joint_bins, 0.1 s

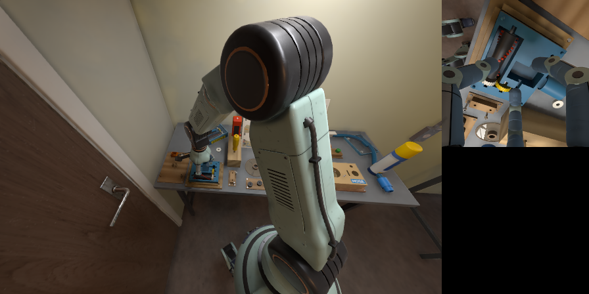R joints -11 21 119 2 31 42, 409 95 88, 4 5 -100, 84 -54 0, 48, tips 0 -32 147, 28 16 147, -27 16 147. Torso joints 285. Base. Camera 39 176 690, 56 -28 -78, -45 -89 0

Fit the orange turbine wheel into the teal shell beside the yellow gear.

125 136 112 127 137 131 85 128 128 128 128 128 128 128 128 128 128 128 128 128
